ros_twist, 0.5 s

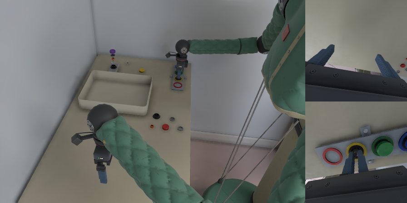R 494 -525 837, 0 0 -100, 0 -100 0, 10. L 716 368 1075, 0 0 -100, 0 -100 0, 110. Base. Camera 543 867 1803, 6 -75 -65, -99 -12 4

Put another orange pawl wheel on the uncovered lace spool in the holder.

right_twist: {linear: {x: 0.001, y: 0.000, z: 0.011}, angular: {x: 0.00, y: 0.00, z: 0.00}}
right_gripper: {position: 0.025}
left_twist: {linear: {x: 0.000, y: 0.000, z: 0.000}, angular: {x: 0.00, y: 0.00, z: 0.00}}
left_gripper: {position: 0.110}
cmd_vel: {linear: {x: 0.000, y: 0.000}, angular: {z: 0.000}}
